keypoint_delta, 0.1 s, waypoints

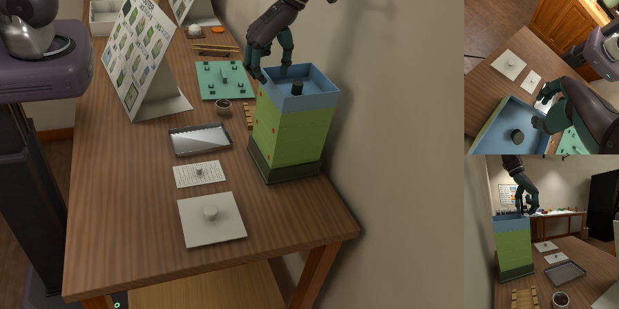R 106 354 658, 23 97 7, -93 24 -29, 32, tips 15 23 124, 23 70 125, 6 70 126, -10 40 66, -21 39 60. Base. Camera 625, 4 67 74, 100 -6 0

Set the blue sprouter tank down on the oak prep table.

R500537499486503496514496505t500506500i500492500m500491500r500501500l500500500 B501500500
